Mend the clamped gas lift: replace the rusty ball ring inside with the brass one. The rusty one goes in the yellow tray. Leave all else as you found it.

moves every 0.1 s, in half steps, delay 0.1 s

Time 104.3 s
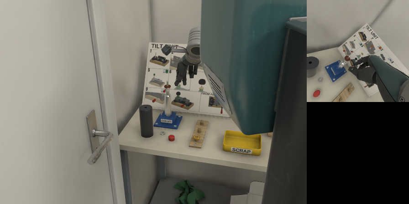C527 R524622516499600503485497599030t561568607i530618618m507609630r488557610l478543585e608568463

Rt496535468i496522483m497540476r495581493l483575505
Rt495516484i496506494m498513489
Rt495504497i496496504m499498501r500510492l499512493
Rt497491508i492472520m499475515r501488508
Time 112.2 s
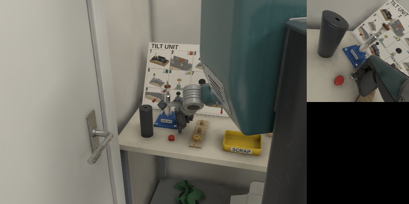C527 R520666506500600503485497599000t521544580i518547624m506544574r490540566l478539560e599590451

R519502496
R517502496
R511500498
R504496498i499503501e506492506
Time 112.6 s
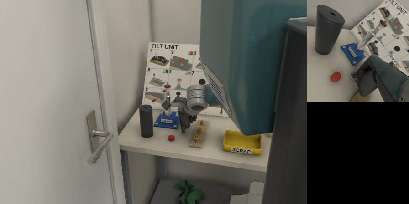C527 R524666506500600503485497599000t521544580i518545624m506544574r490540566l478539560e601590451

R501488498
R498470499502512501500i499503501
R499456497503524499500
R498448496503530499500i500501500
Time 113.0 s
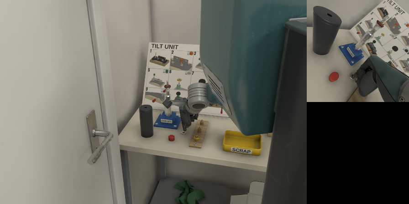C527 R525663506500600503488497599000t521544580i517547624m506544574r490540566l478539560e602588451

R498450496503528499500
R498468496503518499500
Ri500502501
Ri500502501
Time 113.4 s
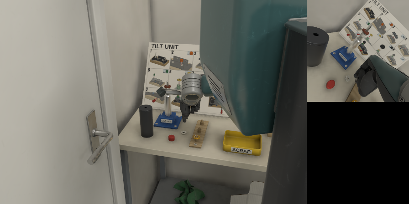C527 R524654506501600505507495600000t521544580i518546624m506544574r490540566l478539560e601588452

R498500499
hold
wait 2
R497500498
hold
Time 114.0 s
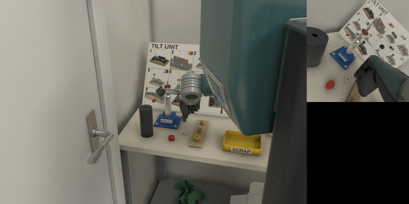C527 R524654506501600505507495600000t521544580i518548625m506544574r490540566l478539560e600588452

hold
hold
Rt500501502i499503501
Rt499499516i497517504
Rt497482537i497533504
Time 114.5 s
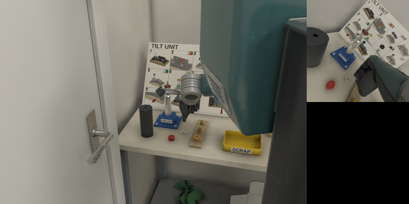C527 R524654506501600505507495600000t521544582i517550625m506544574r490540566l478539560e600588452

Rt495454540i498543500
Rt496449524i499539496l501500500
Rt498465506i501524496
Rt499483498i501513497
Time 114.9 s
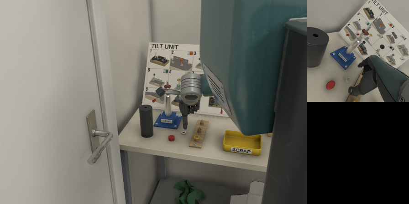C527 R524654506501600505507495600055t516499625i514595627m506544574r490540566l478539560e600588452

Ri500508498
hold
Ri500503499
hold
R497504498t500508501i500496501
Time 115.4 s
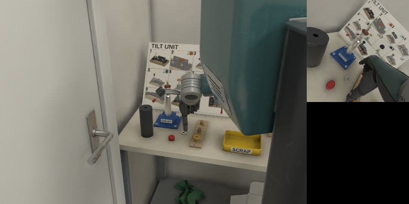C527 R524654506501600505507495600071t515488623i515604624m506544574r490540566l479539560e600588452

R497518498t500514501i500489501
R495530497t500514499i500488501e488506497
R497534498t500512494i500488495e486506496
R498528499t500511487i500488487e489506495
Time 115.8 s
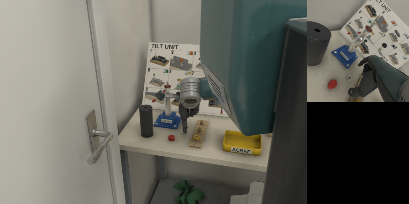C527 R524659506501600505507495600050t515503623i515592625m506544574r490540566l479539560e599589451

R499516497t501511485i501488483
Rt501510489i501490488
Rt500505494i500497495
Ri500497499
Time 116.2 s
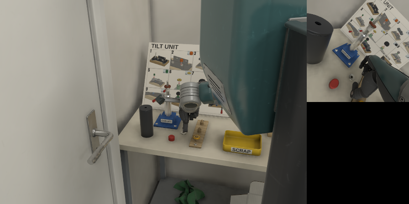C527 R524662506501600505507495600027t516517608i516576608m506544574r490540566l479539560e598590451

Rt500501499i500499499
Rt500503499i500496499m500500499r500500499l500501498
Rt500503500i500497500m501500500r499500500l500500499
Rt500501500i500499500r500500499
Rt500498500m500500501r500500501
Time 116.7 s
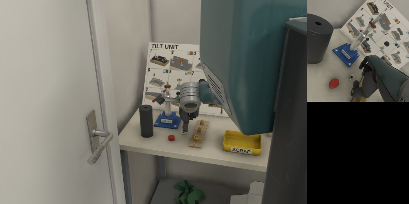C527 R524662506501600505507495600022t516521606i517573607m507544574r490540566l478539559e598590451

Rt500499500i500499500
R498502499t500502500i500496500m500500498r500500499l501500499
R498506499i501496499m500500497r500500497l501501497
R498510499t501499500i500501500m500500499r500500499l501500499
R498510499t501500500m500500502r500500502l500500502
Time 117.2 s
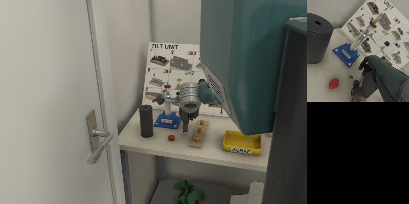C527 R524662506501600505507495600020t516521606i517570607m506544572r490540565l479539558e597590450

R498510499r500500502l500500502
R498512496
R499512497
R498512499
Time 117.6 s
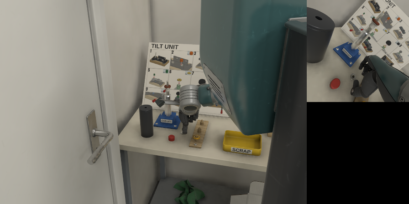C527 R523665506501600505507495600022t517521606i517572607m506544574r490540566l479539559e596592450

R497510501
R498510499
R498510499
R499512497
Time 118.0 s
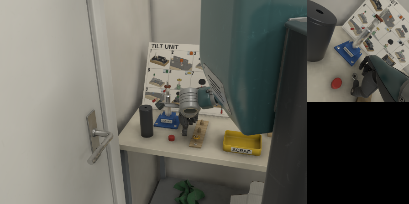C527 R523668506501600505507495600021t517521606i517572607m506544574r490540566l479539559e595592449

R498510496
R499510497
R498510499
R498512499
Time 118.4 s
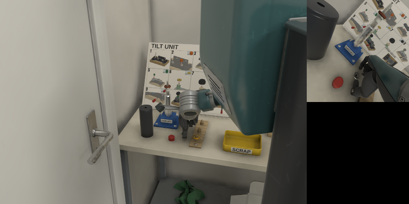C527 R523670506501600505507495600021t517521606i517572607m506544574r490540566l479539559e594593448

R499512497
R499498497
hold
hold
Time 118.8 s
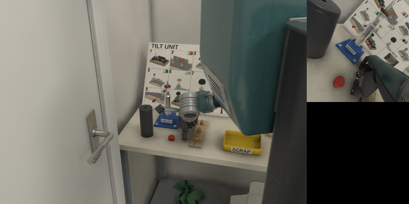C527 R523671506501600505507495600021t517522606i517572607m506544574r490540566l479539559e594593448

hold
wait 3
Rt500505500i500495500
hold
Ri500495500
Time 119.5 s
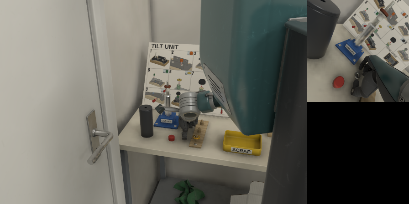C527 R523671506501600505507495600018t517524606i517570607m506544574r490540566l479539559e594593448

Ri500495500
Rt500501500
Rt501502500i501495500
Rt501503500i501495500
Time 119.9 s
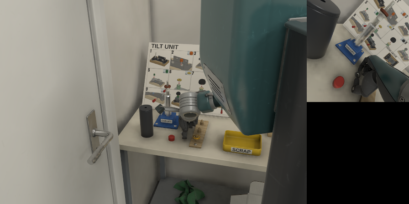C527 R523671506501600505507495600012t517527606i518564607m506544574r490540566l479539559e594593448

Rt500504500i500495500
Ri499500500
Rt500501499i500498499m500500499r500500499
R499502497t500501499i501497498m500500497r500500497l500500498
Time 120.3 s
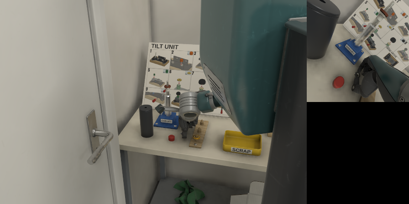C527 R523671506501600505507495600009t517529607i518562608m506544574r490540566l479539559e594593448

Rt500502499i501495498
R499502497m500500497r500500497l501500497
Rm500500497r500500497
R498502499m500500497r500501498l501501498
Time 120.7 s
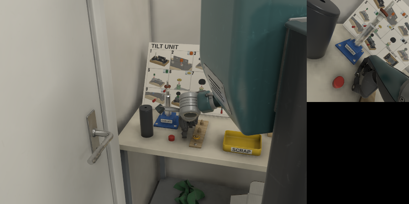C527 R523671506501600505507495600008t518530606i518562608m506544571r490540563l479539557e594593448

Rm500500497r500501498
hold
hold
R499498497
R499496497
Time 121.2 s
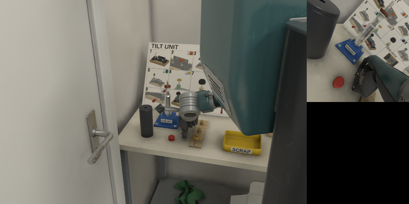C527 R523671506501600505507495600008t518530607i518562608m507544567r490541560l479540555e594593448

R498490499
R498486499
R498480499
R499480497
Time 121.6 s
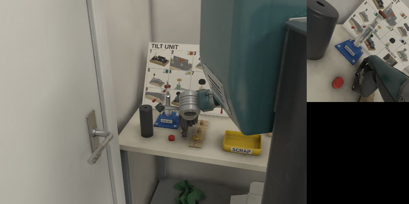C527 R523669506501600505507495600008t518530607i518562608m507544567r490541560l479540555e595593448

R499486497
hold
R498498499
hold
R497496498
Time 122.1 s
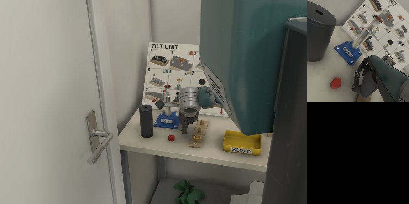C527 R523667506501600505507495600008t518530607i518562608m507544567r490541560l479540555e596592449

R499486497
R501472498
R512460496500494500500
R527456491500484500500
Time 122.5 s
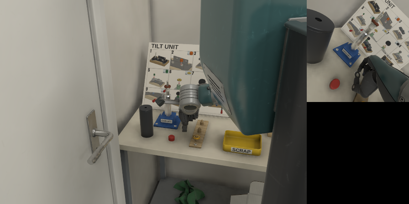C527 R524663506501600505507495600008t518530607i518562608m507544567r490541560l479540555e597592449

R551464487500478500500e581472506
R567478483500476500500e593470499
R562496485500478500500
R544506490500482500500
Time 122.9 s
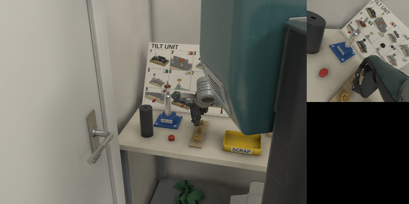C527 R535657504500600506491494599008t518530607i518562608m507544567r490541560l479540555e612587450

R521508492
hold
hold
hold
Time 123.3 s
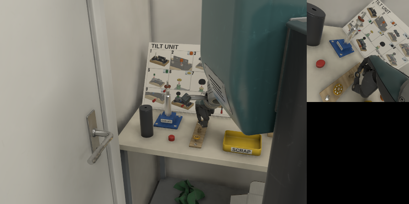C527 R539658503499600505485495599008t518530607i518562608m507544567r490541560l479540555e619585449

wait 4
R494504501
R491508504
R492514502
R496514500
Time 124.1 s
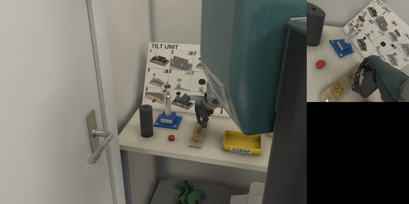C527 R539659504499600505485495599008t518530607i518562608m507544567r490541560l479540555e618586449

R498510499
hold
R498500496500498500500
hold
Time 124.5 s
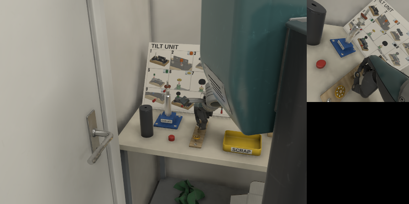C527 R538661504499600505485495599008t518530607i518562608m507544567r490541560l479540555e617587448

R499498497500500500500
hold
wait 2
R498506499
R498512499
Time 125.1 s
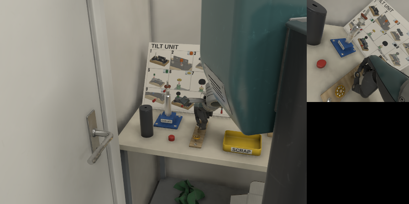C527 R538661504499600505485495599008t518530607i518562608m507544567r490541560l479540555e617587448

R499512497
R499508497
R498506499
R498504499
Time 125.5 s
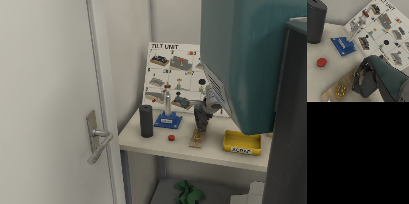C527 R538663504499600505485495599008t518530607i518562608m507544567r490541560l479540555e616588448

hold
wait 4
R499502497
R498504499
R497504498
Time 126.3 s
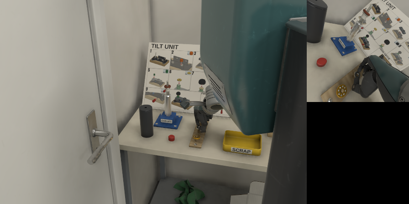C527 R538664504499600505485495599008t518530607i518562608m507544567r490541560l479540555e616588448

R497502498
R499502497
hold
hold
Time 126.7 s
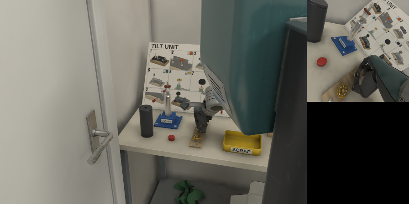C527 R538665504499600505485495599008t518530607i518562608m507544567r490541560l479540555e616588447

hold
hold
hold
R499498497
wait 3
Rt499501499i500498499
Rt500500499i500499500
Rt500499500i500501500
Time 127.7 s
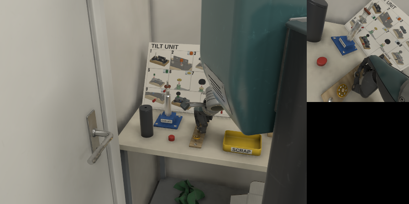C527 R538665504499600505485495599008t518530607i518562608m507544567r490541560l479540555e616588447

Rt500498500i500502500
Rt500497501i500504500
Rt499494500i499507499m500500503r500500502l500500502
Rt499496500m500500505r500500503l500499503
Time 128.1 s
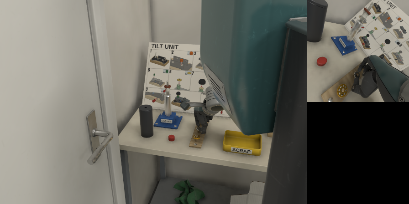C527 R538665504499600505485495599011t517528607i518564608m507544567r490541560l479540555e616588447

Rm500500505r500501503l500499504
Rm500500504r500500502
Rr500500502
R499496497t500495500i499505500l500500501
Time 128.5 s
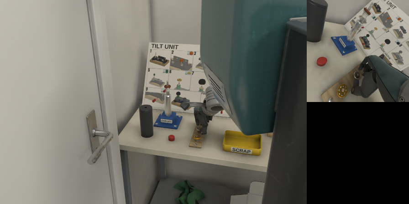C527 R538665504499600505485495599018t516524607i517570607m506544573r490541564l479539559e616588447

R499490497t499494500i499506500r500499501
R498480499t500496500r500499501
R498474499t499493504i499507504
R499470497t499490511i499511512e508484510
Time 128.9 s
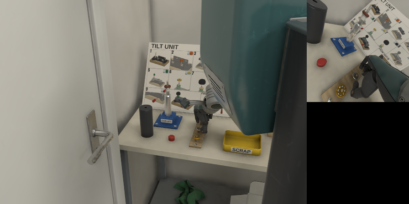C527 R538662504499600505485495599026t516518607i516576608m506544574r490540566l479539560e617588448

R499470497t499487516i499510515
R498476499t500491511i500505510
Rt500496505i500503504
hold
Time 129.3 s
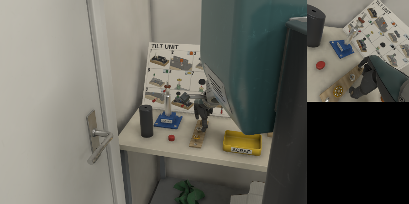C527 R538657504499600505485495599046t515504623i515588624m506544574r490540566l479539560e618585449

hold
hold
Rt500499500m500500501
Rt500496501i502505502m499501512
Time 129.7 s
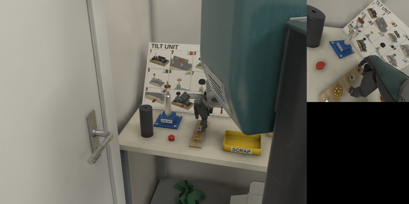C527 R538657504499600505485495599047t515505624i515589624m506544574r490540566l479539560e618585449

Rt500490501i505509502m498514534
Rt500486499i506513500m499544546
Rt500488499i507510499m501557536
Rm502546515
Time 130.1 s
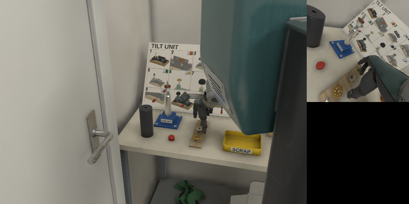C527 R538657504499600505485495599079t515492624i520602625m505571619r490540566l479539560e618585449

R499498497m501524501
hold
hold
R498488499
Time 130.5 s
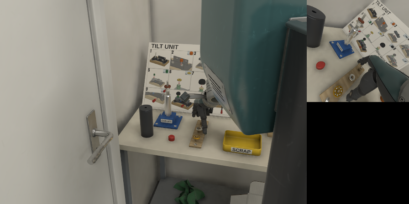C527 R538657504499600505485495599096t515488623i524606624m506606625r490540566l479539560e618585449

R498472499t500508502i500497501m500496501
R494446501t500514501i500492501m500491500
R491426504t500516501i500489501m500488500e509470520
R481408512498500499500t500512500i500489500m500488500e498462529
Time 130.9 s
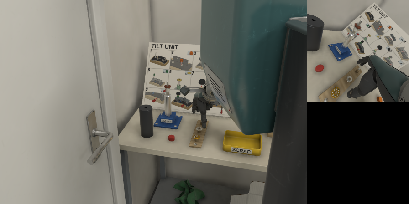C527 R538647505499600505485495599081t515501624i524597626m506598625r490540566l479539560e620581451

R470400521t500511500i500490500m500488500e483460534
R456404532t500513500i500490500m500488500e467462538
R447412542498500499500t500512500i500489500m500488500e452462538
R437424550t500510500i500490500m500488500e438464539
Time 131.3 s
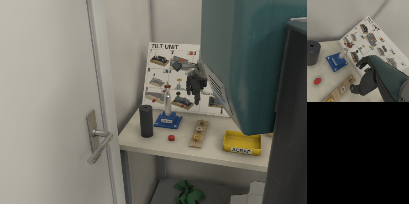C527 R531630510500600504485496599055t515514624i524585626m506584625r490540566l479539560e617575457

R432432556t500502500i500489500m500493500
R428448558500500500500t500502500i500495500m500495500
R428462558t500499500m500499500
R440486547500500500500t500505499i500498499m500497499r500501498l500500498
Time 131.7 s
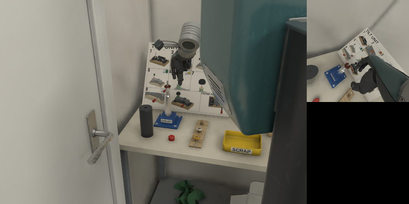C527 R517617522500600503485497599040t515520624i524574626m506574625r490540566l479539560e602568464

R455506533t500499500m500499500r500501500l501500500
R478524517t500504500i500496500m500498500r500500499l500500499
R492532505t500500501i500500501r500500501l500500501
R499536497t500504500i500499500m500498500l500500499
